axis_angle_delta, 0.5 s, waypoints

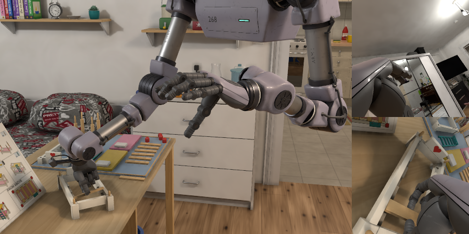R 403 -325 51, -8 38 -92, -43 -85 -31, 7, tips 15 30 108, 22 60 109, 5 45 65, -12 41 58, -27 39 53. L 476 232 478, 80 -27 -54, -56 -1 -83, 96, tips 15 12 123, 26 -105 124, 5 -106 125, -16 -106 122, -40 -102 103. Base. Camera 938 779 679, -62 -73 -28, -76 64 0

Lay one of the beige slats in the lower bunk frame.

right position: 0.1 0.0 -1.0; rotation: -0.23 -0.97 0.00 8.6; gripper: 0.0; thumb: 0.1 0.3 -0.2; index: 0.0 -0.3 -0.2; middle: 0.0 -0.1 0.0; ring: 0.0 0.0 0.1; little: 0.0 0.0 0.0
left position: 0.0 0.0 0.0; rotation: -0.70 0.61 -0.36 0.1
base: 0.0 0.0 0.0
